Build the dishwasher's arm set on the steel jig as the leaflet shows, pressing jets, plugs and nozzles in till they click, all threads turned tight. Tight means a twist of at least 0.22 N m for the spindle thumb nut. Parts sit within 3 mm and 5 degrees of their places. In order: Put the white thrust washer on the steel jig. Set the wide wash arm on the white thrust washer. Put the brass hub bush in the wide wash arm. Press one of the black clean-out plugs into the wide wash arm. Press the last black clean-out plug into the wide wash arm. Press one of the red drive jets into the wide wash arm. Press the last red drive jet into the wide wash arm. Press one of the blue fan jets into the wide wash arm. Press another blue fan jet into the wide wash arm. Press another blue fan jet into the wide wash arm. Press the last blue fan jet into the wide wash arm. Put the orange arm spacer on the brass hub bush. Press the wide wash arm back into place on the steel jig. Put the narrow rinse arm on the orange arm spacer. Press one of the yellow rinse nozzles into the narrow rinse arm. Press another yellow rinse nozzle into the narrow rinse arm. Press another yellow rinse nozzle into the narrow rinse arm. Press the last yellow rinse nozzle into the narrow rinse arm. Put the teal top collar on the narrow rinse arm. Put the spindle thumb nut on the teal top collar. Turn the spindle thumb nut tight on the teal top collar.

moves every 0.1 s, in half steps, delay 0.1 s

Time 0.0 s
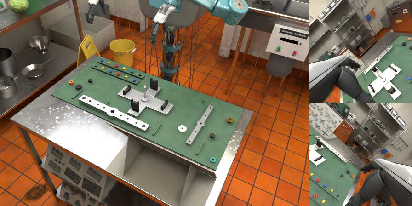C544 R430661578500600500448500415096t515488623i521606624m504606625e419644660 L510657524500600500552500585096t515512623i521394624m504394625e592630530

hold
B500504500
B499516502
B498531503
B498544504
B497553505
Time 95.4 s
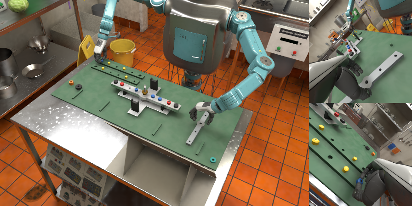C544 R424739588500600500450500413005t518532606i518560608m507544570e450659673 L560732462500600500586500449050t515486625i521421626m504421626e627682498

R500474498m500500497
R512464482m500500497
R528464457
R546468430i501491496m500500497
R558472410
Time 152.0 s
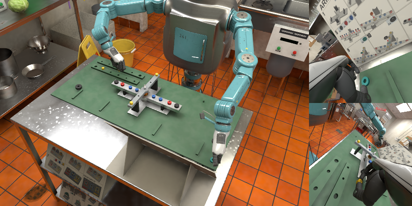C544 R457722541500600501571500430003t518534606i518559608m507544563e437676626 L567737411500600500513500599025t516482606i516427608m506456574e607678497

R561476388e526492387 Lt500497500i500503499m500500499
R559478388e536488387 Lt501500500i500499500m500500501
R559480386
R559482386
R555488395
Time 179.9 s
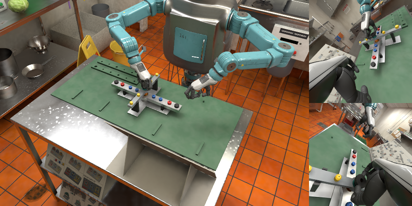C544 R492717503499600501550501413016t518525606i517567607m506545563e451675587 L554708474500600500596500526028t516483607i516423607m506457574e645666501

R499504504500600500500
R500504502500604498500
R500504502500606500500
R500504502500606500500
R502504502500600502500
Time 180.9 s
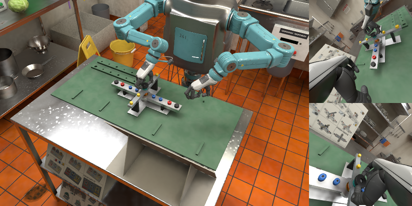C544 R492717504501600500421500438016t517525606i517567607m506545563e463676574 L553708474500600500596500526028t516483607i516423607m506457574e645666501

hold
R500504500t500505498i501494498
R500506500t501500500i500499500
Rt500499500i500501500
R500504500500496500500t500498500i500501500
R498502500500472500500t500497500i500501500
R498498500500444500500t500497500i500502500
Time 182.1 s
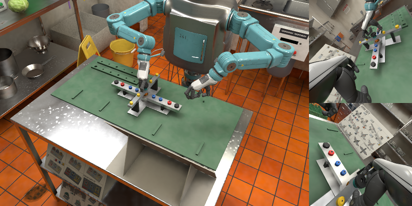C544 R491718503500600502486502401032t516514608i516579609m506544569e452675585 L553709474500600500596500526028t516483607i516423607m506457574e645666501

R501498496498412498500m500499504
R501500496498418498500
R498498498498428500500
R494494509498456500500m500500501e500496500
R488492516
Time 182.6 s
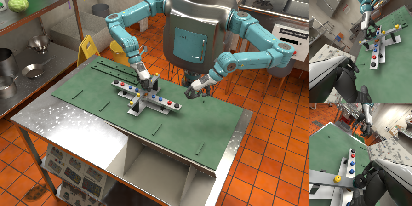C544 R492717503500600501555500417031t515515608i516579609m506543574e451676588 L553709474500600500596500526028t516483607i516423607m506457574e645666501

R469494512
R452500506
R449502520
R461502541i500496500
R487500552i500496500
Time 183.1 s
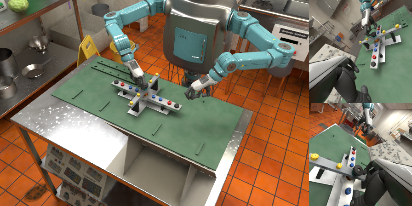C544 R482716507500600500558500418032t515515608i516581609m506543574e448675592 L553709473500600500596500526028t516483607i516423607m506457574e645666501

R514500550
R540502535i500498500
R556504514
R554506485
R539508459i499503501e523496452
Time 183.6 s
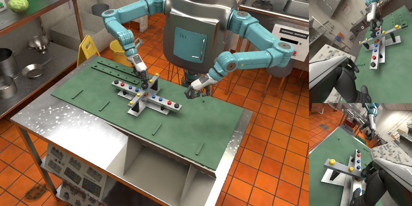C544 R489715516500600499557499418030t515515608i516576608m506543574e444676600 L553708474500600500596500526028t516483607i516423607m506457574e645666501

R513508448i499504501
R485506446i499506502
R455502460
R442502484i498501500
R446502515
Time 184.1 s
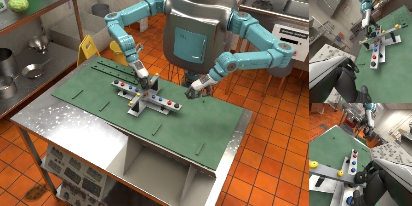C544 R488716505500600500558500419033t515515609i516583610m506543574e449676590 L554709473500600500596500526028t516483607i516423607m506457574e645666501

R461500539i499497499
R489500551
R514500550i500497499
R541504537i500497500
R556506514e504496493
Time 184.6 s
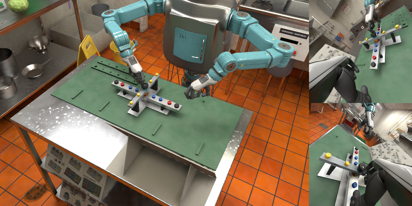C544 R483716515500600499557499418031t515515608i516579609m506543574e444676600 L553708474500600500596500526028t516483607i516423607m506457574e645666501

R555508483e515496466
R539508459e525500450
R513508448i499504501e527500451
R485504446
R455502460i498505501
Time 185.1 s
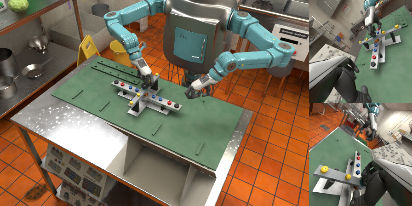C544 R493716509501600500558500419031t515515608i517578609m506543574e448676593 L554708474500600500596500526028t516483607i516423607m506457574e645666501

R442502484i498501500
R446502515
R459502538i499497500
R488500548i499496499
R514500550i500496499
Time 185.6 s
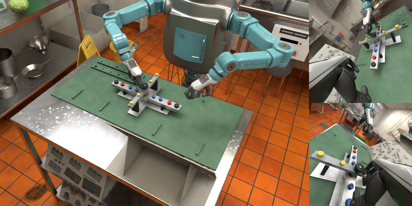C544 R481717510500600500557500418033t515515608i515583610m506543574e446676595 L553709474500600500596500526028t516483607i516423607m506457574e645666501

R542502535i500496499
R556504514
R555506483
R540506457e523496452
R514506446i498503501e525494450
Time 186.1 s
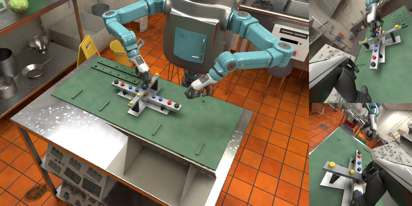C544 R491716514501600500557499418030t515515608i516575608m506543574e445677598 L554708474500600500596500526028t516483607i516423607m506457574e645666501

R485504446i498505502
R455502460
R440504483i498501500
R444502515
R459500538i499497499
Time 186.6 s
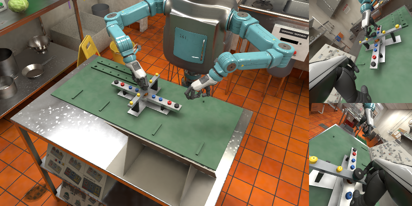C544 R485717505500600500558500418034t515515608i515583610m506543574e449676591 L553709474500600500596500526028t516483607i516423607m506457574e645666501

R490500549i499496499
R514502548
R540502535i499497499
R556504514i499499500
R555506483e515496466
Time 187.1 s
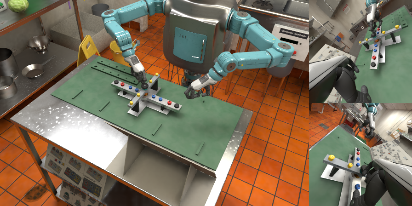C544 R486716516500600499557499418030t515515608i516577608m506543574e444677601 L553708474500600500596500526028t516483607i516423607m506457574e645666501

R539506459
R514506446i498503501
R489506445i498505502
R480502461
R485502483i499502501
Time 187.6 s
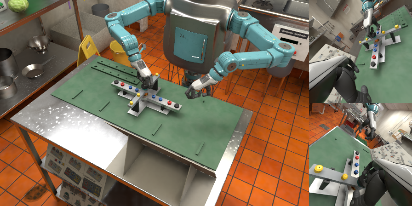C544 R492717506500600500558500419032t515515609i515580610m506543574e449676591 L554709474500600500596500526028t516483607i516423607m506457574e645666501

Ri499500500
hold
Ri499499499
Ri500498499
hold
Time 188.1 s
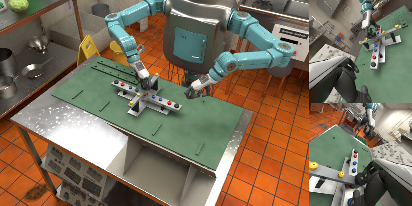C544 R490717505500600500558500418032t515515608i515581609m506543574e449676590 L553709474500600500596500526028t516483607i516423607m506457574e645666501

R488500499
R464500498
R451502508i500498500
R453502529i500496499
R472502547
R500500555i501496499
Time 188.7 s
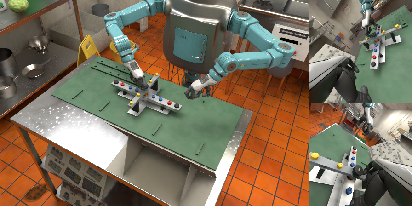C544 R482717507500600500557500418033t515515608i515581609m506543574e447677594 L554709474500600500596500526028t516483607i516423607m506457574e645666501

R515496546
R512490529e490490518
R508488502502480500500e502488490
R516490475500450500500i499501501
R527498459500428500500
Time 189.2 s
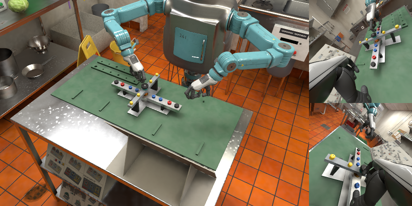C544 R483715516500600500561500421031t515515608i516578608m506543574e444675600 L554708474500600500596500526028t516483607i516423607m506457574e645666501

R532498456500422500500i500501500
R532498456500422500500i500502500
R530498457500422502500
R526498467500438502500
R514500483500468500500
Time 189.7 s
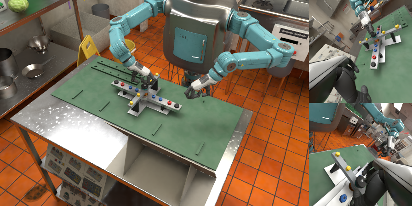C544 R491715505500600500598500478031t515515608i516579609m506543574e461675576 L553708474500600500596500526028t516483607i516423607m506457574e645666501

hold
hold
hold
hold
R498510500t501502498i500498499
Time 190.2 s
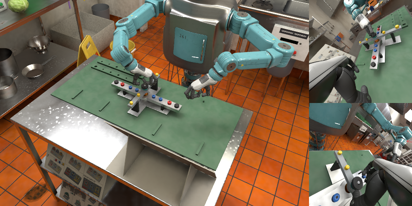C544 R492715503500600500600500492032t515515608i516579609m506543574e467673570 L553708474500600500596500526028t516483607i516423607m506457574e645666501

R498518502t501504498i500495499
R498520500t501504498i501495499
R500514500t501505499
Rt501505500i501495500
R500502500i500495500
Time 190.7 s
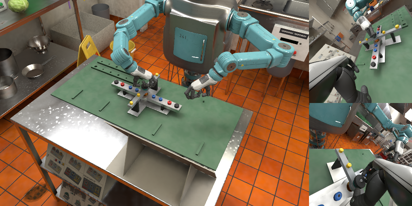C544 R492718503500600501600500492025t516519606i517575608m506543574e467675571 L553709474500600500596500526028t516483607i516423607m506457574e645666501

Ri500495500
R500500500500506500500i500495500
R498500500500536500500t499498500i500499500e462506533
R498500500500570502500t500504498i501494497m500500499
R495500503500592500500t501512496i503487494m500500497
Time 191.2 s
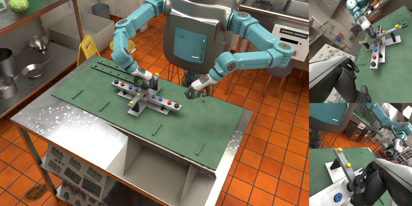C544 R492718502500600500598500481019t517522607i517569608m506543574e464676573 L554709474500600500596500526028t516483607i516423607m506457574e645666501

R495500503498600500500t502518494i504482491
R498500502498598498500m500500497e451488557
R499500504498588498500t502518493i503480490m500500497
R502500502498556498500m500500497
R503500503500524498500i499479489m500500497
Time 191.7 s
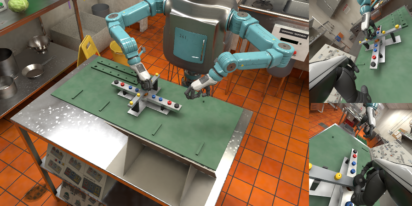C544 R491718502499600500552500414016t517525606i522568608m506543570e450675588 L553709474500600500596500526028t516483607i516423607m506457574e645666501

Rt504519493m500500497
hold
Rt506519493i493481489m500500497
hold
Rt507519492i494480488m500501498
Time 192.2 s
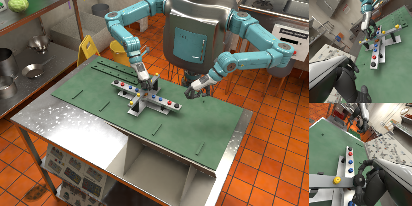C544 R491718503500600501542501409014t514526607i527566608m506543566e450674589 L553709474500600500596500526028t516483607i516423607m506457574e645666501

R502502500498516500500
R502502500498550500500
R502502502500580500500t505519492i501480489m500501499
R502502502498598500500
R503502503498602500500
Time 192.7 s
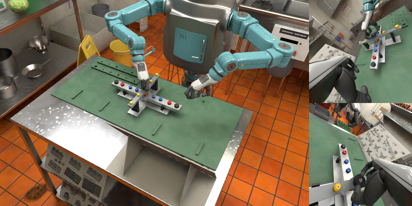C544 R491718503500600501512501401015t518525607i522567608m506545564e450673588 L553708474500600500596500526028t516483607i516423607m506457574e645666501

R508502502498598502500i495479488
R508502500498576502500e538498455
R505502497498540502500
Rt506519492i502480490
hold
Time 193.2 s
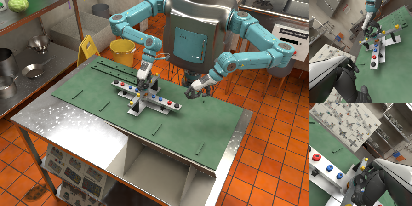C544 R492718503500600501444501417016t517525607i517567608m506545563e457673580 L554708474500600500596500526028t516483607i516423607m506457574e645666501

hold
hold
R500500500500528502500
R500500500500552502500
R500502500500564502500
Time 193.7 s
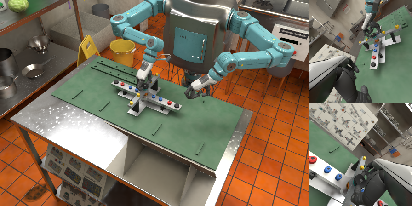C544 R491718504500600501434501425016t517525607i518567608m506545563e458673578 L553708474500600500596500526028t516483607i516423607m506457574e645666501

R500502500498560502500
R500500500498540502500
hold
hold
hold
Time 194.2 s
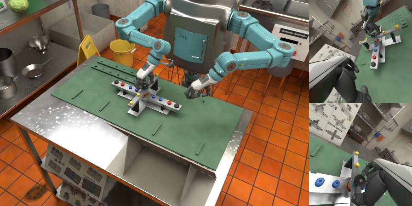C544 R492718504500600500413500450016t515525607i518567608m506545563e466675572 L553708474500600500596500526028t516483607i516423607m506457574e645666501

R498502500t504510496i501489495
R498504500t499500500i500499500
Rt500499500i500501500
R498502500t500498500i500501500
R495490503t501498500i500502500
R488474508500500500500t500497500i500503500
R462470525500486500500t499492501i499509499m500499504e456478534
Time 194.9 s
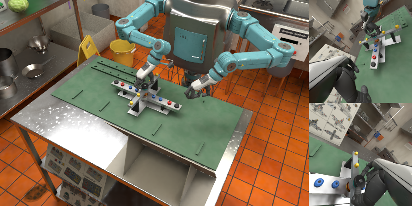C544 R491718504500600500413500451020t515522607i518569609m506545563e466674572 L553709474500600500596500526028t516483607i516423607m506457574e645666501

R438474542500470500500t499492500i498508499m500500506e426478568
R424480551500456498500t500497499i498505499m500500506
R424482551500448498500t502501499m500500506
R428488548502444500500m500499505
R433490545500442500500m500499504
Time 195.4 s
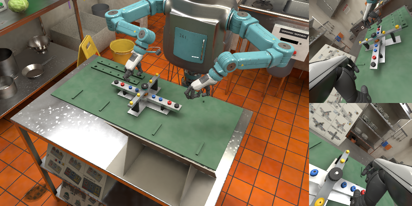C544 R476711514500600500431500428030t515516607i516577608m506545570e448671590 L553708474500600500596500526028t516483607i516423607m506457574e645666501

R435490543500442498500
R435490543500442500500
R436490542500442500500
R434492543500442500500
R429492546500442500500
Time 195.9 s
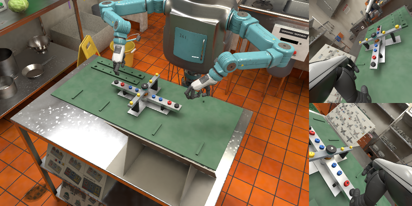C544 R459709526500600500477500403029t516517607i516577608m506544574e438670617 L553708474500600500596500526028t516483607i516423607m506457574e645666501

R426492550500444500500
R426494548500450500500
R433498545500460500500e499494533
R452506533502478500500
R471512520
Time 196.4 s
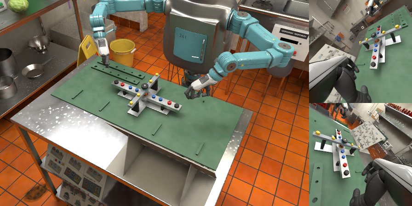C544 R440707538500600499523499403029t516517607i516577608m506544574e436669632 L553709474500600500596500526028t516483607i516423607m506457574e645666501

R488510508
R498504502500500500500
hold
hold
hold
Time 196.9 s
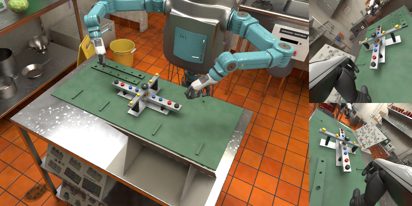C544 R436709541500600500526500404029t516517607i516577608m506544574e437669633 L553708474500600500596500526028t516483607i516423607m506457574e645666501

hold
hold
hold
hold
hold
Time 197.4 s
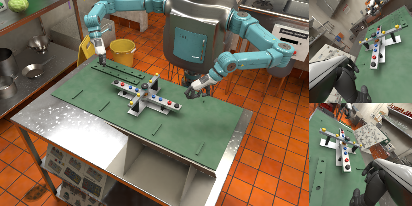C544 R436709541500600500526500404029t516517607i516577608m506544574e437669633 L553709474500600500596500526028t516483607i516423607m506457574e645666501

done
